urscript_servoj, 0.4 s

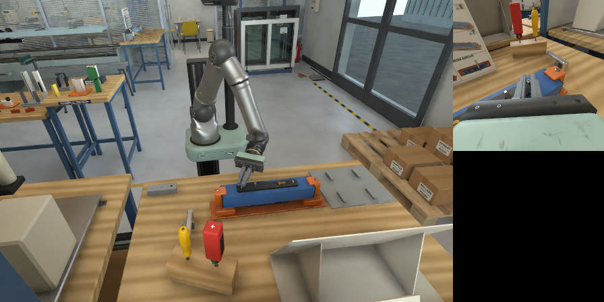R joints -22 30 17 131 -108 72 -23, 525 116 112, 82 -47 -31, -50 -87 0, 8. Torso joints 481. Base. Camera 1235 -1 716, -83 8 -54, 12 99 -4
servoj([-0.3756, 0.5196, 0.2916, 2.2918, -1.8922, 1.2593, -0.3995])
rq_move(236)
set_torso([0.481])
set_base([0.000, 0.000, 0.0000])

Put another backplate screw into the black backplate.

servoj([-0.3783, 0.5405, 0.2876, 2.2906, -1.9026, 1.2671, -0.3813])
rq_move(240)
